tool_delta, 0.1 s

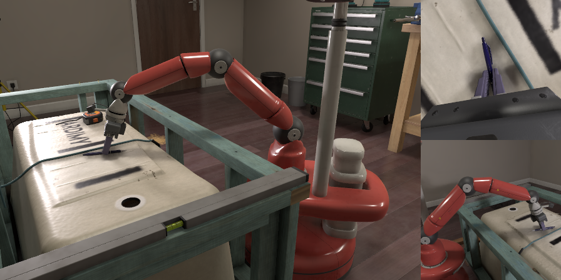R -386 497 1141, -34 94 -8, -24 0 97, 10. Camera 1036, -1 38 93, 100 1 0

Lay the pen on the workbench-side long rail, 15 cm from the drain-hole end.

R500500500500500500491
